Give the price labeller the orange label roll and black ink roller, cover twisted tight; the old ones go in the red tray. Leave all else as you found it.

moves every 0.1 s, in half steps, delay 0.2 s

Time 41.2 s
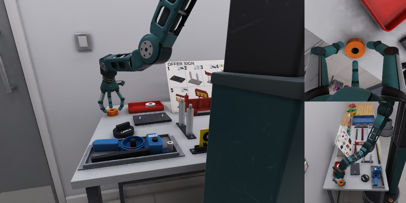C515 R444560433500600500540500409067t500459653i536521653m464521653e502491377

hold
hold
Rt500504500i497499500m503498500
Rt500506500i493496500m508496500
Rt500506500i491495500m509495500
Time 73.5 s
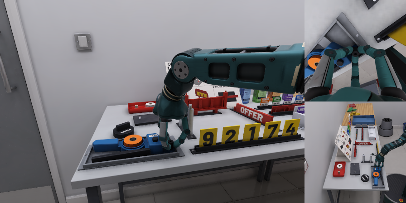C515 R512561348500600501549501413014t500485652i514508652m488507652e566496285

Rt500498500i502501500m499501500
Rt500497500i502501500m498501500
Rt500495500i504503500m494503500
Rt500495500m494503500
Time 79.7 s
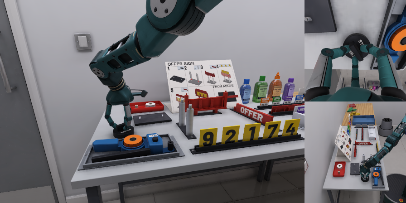C515 R469559380499600500466500406026t500480653i519511652m481511652e512476326

Rt500504498i497498498m504498498
Rt500507497i493496496m507496496
Rt500508496i491495495m508495495
R500494500i490494495
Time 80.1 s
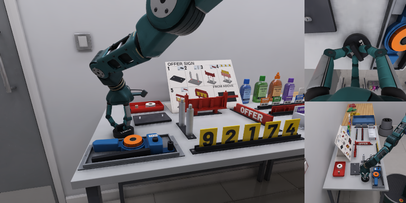C515 R469559380499600500466500406018t500484652i517510652m485509651e512476326

R500486500
R500476500i489494495m505497498
R500468500
R502470499
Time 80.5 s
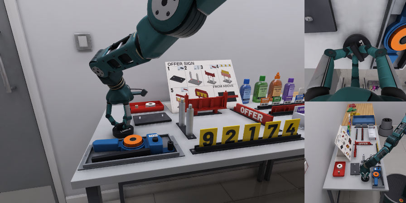C515 R469556380499600500466500406016t500486651i516509652m487508650e513479325

R501478497m505498498
R502488499
hold
hold
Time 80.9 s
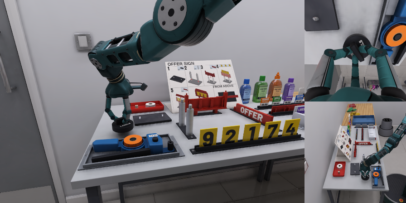C515 R469552379499600500466500406016t500486651i516509652m487508650e515482323

R500500500
R500498500i489493494m506498498
R499490498i489493494m506499498
R502482495500498500500i489493494m506499498
R506472483500490500500i490493495m506499498
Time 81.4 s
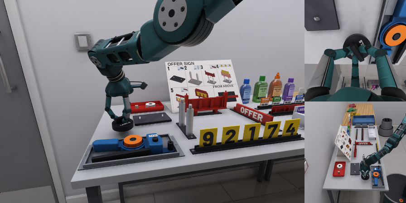C515 R469551380499600500466500406016t500486651i516509652m487508651e515482323

R514470469500482500500i490493495m506499498
R524476449499472498500i490493495m506499498
R533488433499464498500i490493495m506499498
R536494425500458500500i490493495m505500498
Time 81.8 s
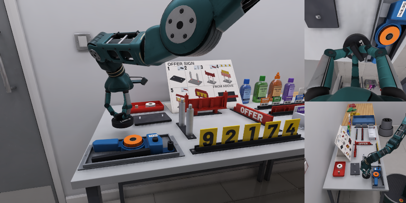C515 R472545373500600500478500402016t500486651i516509652m487508651e521492317

R535498426500458500500t501505498i490493495m505500498
R529500438500464500500i491493495m505500498
R521500452500472500500t501504498i490493495m505500498
R514500469500482500500t501504498i491493495m505500498
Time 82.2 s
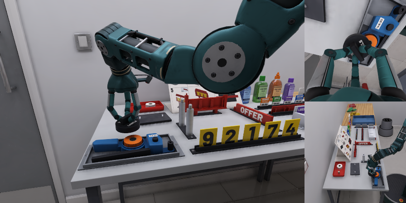C515 R479545358500600501507501400016t500486651i516509652m487508651e533504306

R508500480498490501500t501504498i491493495m504501498
R503500490t501504498i491493495m504501498
R501500497499498498500t501504498i490493494m504501498
R500500500t501505498i488492493m505500498
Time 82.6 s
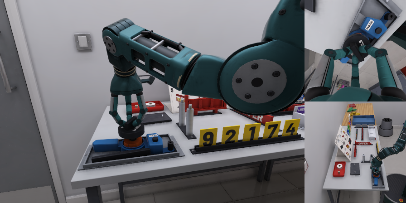C515 R481545354499600501516501401016t500485651i516509652m487508651e537507302

R500500500500500500500t501505498i489492494m506500499
Rt501505498i490493495m506500499
Rt501505498i490493495m506500499
R500500500t501505498i490493495m505500498e504488499
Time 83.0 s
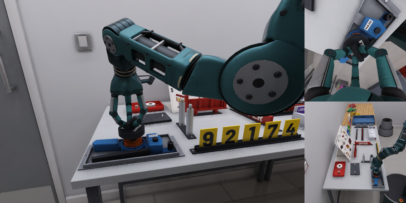C515 R481545354500600501516501401016t500485651i516509651m487508651e537507302

Rt501504498i490493495m505501498e506480498
R500502500t501504498i491493495m504501498e507472495
Rt501504498i491493495m503502499e507470495
Ri491493495m503502499e507466495
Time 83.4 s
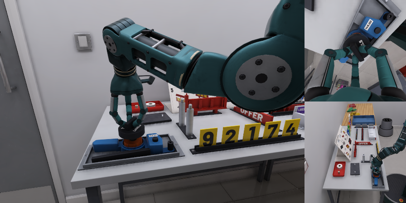C515 R481545354500600500516500401016t500485651i516509652m487508651e538504302

Rt501504498i490492494m504502499e507464495
R500500500t501504498i489492493m505501498e505462496
Rt501505498i489492493m505501498e506462498
Rt501505498i490492494m506501498e504466499
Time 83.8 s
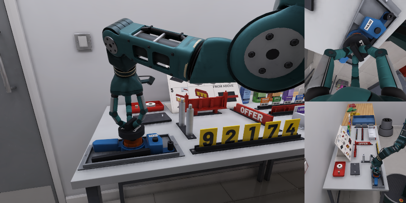C515 R481545354500600500516500401016t500485651i516509651m486508651e539496301

Rt501505498i490492495m505501499e504470499
R500498500t501505498i490492495m505501499e502476499
Rt501505498i489492494m505501499e502482499
Rt501505498i489492494m505502499
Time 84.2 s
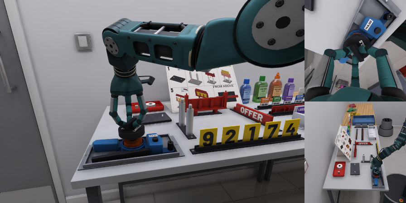C515 R481545354500600500516500401016t500486651i516509651m486508651e539489301

Rt501504498i490492495m505502499
Rt501504498i490492495m505502499
Rt501504498i491493495m505502499
Rt501504498i491493495m504502499
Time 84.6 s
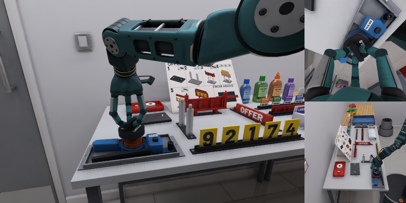C515 R481545354500600501516501401016t500485651i516509651m486508651e540488301

Rt501503499i491493495m504502499
R502504499t501503499i491493495m504502499
R502516499i492493495m504502499
R504526499i492493495m503502499
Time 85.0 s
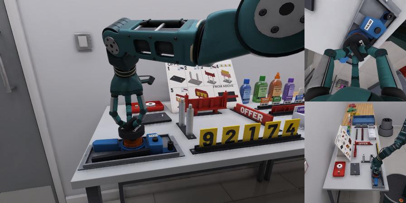C515 R481545354500600501516501401016t500485652i516509651m486508651e540489301

R504530499t501503498i492493495m503502499
R502530499t501503498i492494496m503502499
R500526500i492493495m504502499
R500516500500508500500t501505498i488491493m505501498
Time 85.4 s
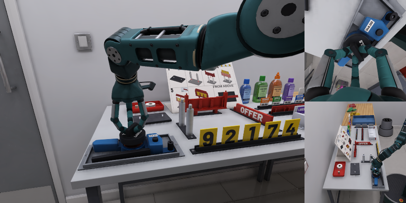C515 R481552353500600500516500401016t500485651i516509651m486508651e540489301

R501506502501522502500t501505498i488491493m506501498
R501502502500540500500t500506497i491495496m507496496
R501502502500556500500
R503502501500574500500
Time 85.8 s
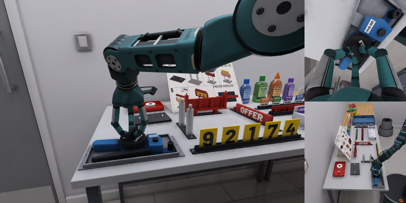C515 R481553354500600500501500400016t500485651i516509651m487508650e538488301

R503502503500588500500
R503502503500596500500
R503502501498598501500
R503502501498600501500
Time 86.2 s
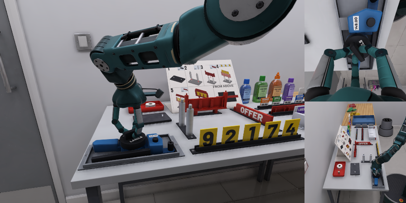C515 R482553354500600501437500422014t500486651i517510651m489507649e528481306

R503502501500600500500
R503502501501596502500
R504502499501590504500e462436548
R504500499500576506500
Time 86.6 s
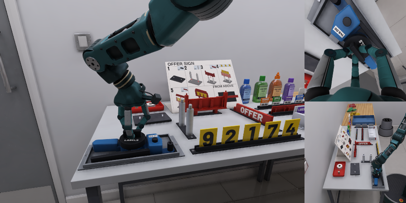C515 R483554354499600501402499480014t500486651i517510651m489506649e517469316

R504500499500560506500
R502502499499540504500t500504499i491495497m503498499
R500502500501520502500t500497500i497498499m497502501
Rt500490502i503502501m490505503
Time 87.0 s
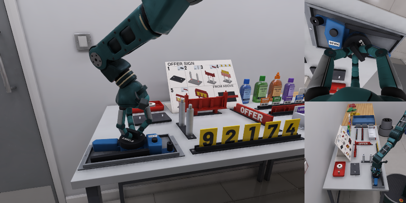C515 R484553354497600503402496518014t500486651i517510652m489506649e515463321

Rt500488502i505503501m489507503
Rt500489501i506503500m491505502
Rt500492501
R502502499t500493501i504502500
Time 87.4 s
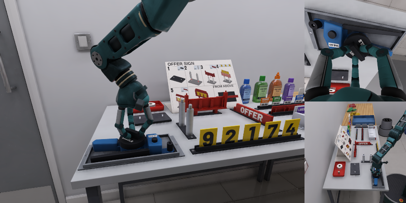C515 R483553354497600503402496519031t500477652i521512652m479512652e514462322

Rt500495502i501500501
hold
Ri499499500
R500496500500494500500t500501500i496498499m504498499
R500486500500486500500t500505498i492495497m508495497
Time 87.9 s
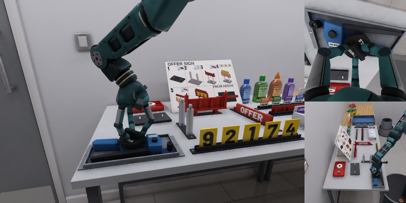C515 R483553354497600503402496519037t500473652i523513653m477513652e514462322

R500472500500474500500t500501500i500500501m499500500
R500464500496462495500i502501501
R498472501497440492500t500498501i504502501
R495486504499418496500i502501500
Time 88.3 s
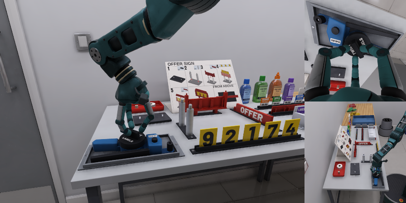C515 R484548354498600501400498502033t500474652i521512653m479512652e518469318

R497498503499404498500
R499500503502398499500
R499500503502398499500t500502500i497498499m502499500
R501500502502398499500t500505498i493496497m506496498
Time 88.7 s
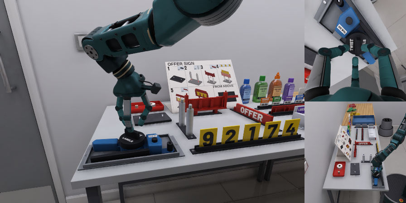C515 R483547355499600500425500433036t500474652i523513653m477513652e524477310

R499500504500398500500t500501500i498499500m501499500
R499502503500398500500i502501501m499501501
R499502503500410500500
R499504503502428499500
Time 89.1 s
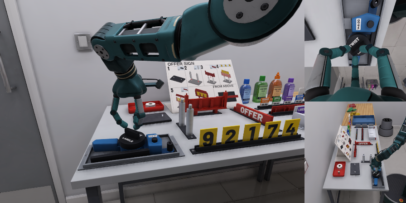C515 R482547356500600500480500402030t500476652i520511652m480512652e535486303

R499512503502452499500
R501524502500478500500
R502530499
R500528500
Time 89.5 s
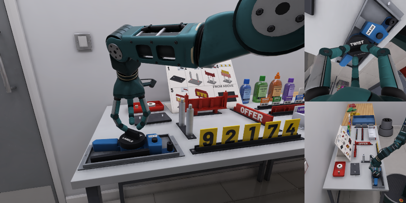C515 R482549356500600500518500402033t500475652i522512652m478512653e540488302

R500520500
R500508500
hold
hold
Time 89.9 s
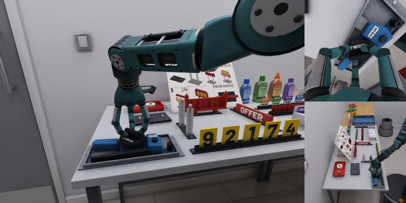C515 R482553356500600500517500402033t500475652i522512652m478513653e540488302

R503500501500514500500m501500499
R503500501500530500500
R504500501500550500500
R506500500500566500500
R508500499500582500500
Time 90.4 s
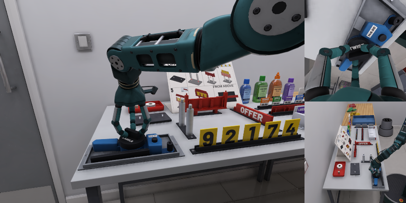C515 R482553356500600500503500400034t500475652i522512652m477513652e537487303

R509500497500592500500m503499499
R509500497500598500500
R509500495500600500500
R506500493500598500500m503498499
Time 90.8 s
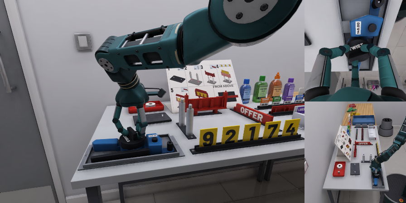C515 R484553355499600500439500421034t500475652i522512652m477513652e529481307

R505500492497598499500
R504500492498600501500m504498499
R503500490498600501500
R501500491499600503500
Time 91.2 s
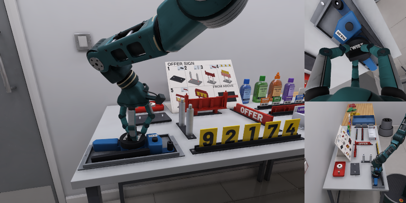C515 R485554354499600501404500471034t500475652i522513652m477513652e519471315

R500500489499600503500
R498500490499600504500
R497500491499600504500m503498500
R493500494497600503500i499499500
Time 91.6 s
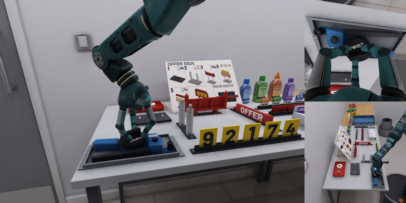C515 R485554351499600502413498549034t500475652i522513653m478513652e516463324

R492500495496600499500
R490500495496600499500m503498499
R489502498496598501500
R489502500499598503500i498499499
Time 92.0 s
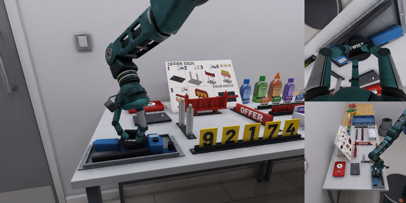C515 R484553350500600502458499591034t500475652i523513653m479512653e521465327

R489500500501600502500
R490500502501600502500
R491500503499600503500m503498498
R492500507499600503500
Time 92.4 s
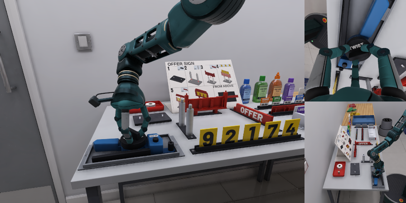C515 R482554350501600501528499596033t500475652i522513653m478512653e531476321

R494500507501598502500
R495500508501596502500
R496500508501592502500
R498500507500580500500
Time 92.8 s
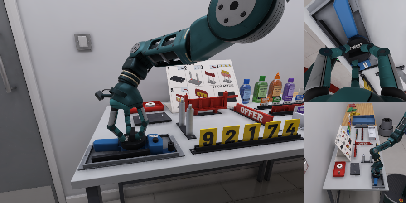C515 R480554351500600500584500555034t500475652i521512652m477513653e540485313

R498500507500566500500
R499500504501548502500i502501501m509495497
R499500503503532501500i504502501m511493497
R500500500502516499500m513493496
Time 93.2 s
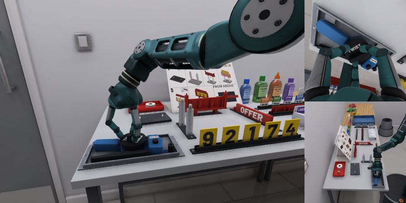C515 R480554353500600500600500505035t500475652i518510651m472516654e544488307

Ri506503501m515492495
Ri507504502m516491495
Ri508505502m517490494
R499502498501502502500i509505502m519489494
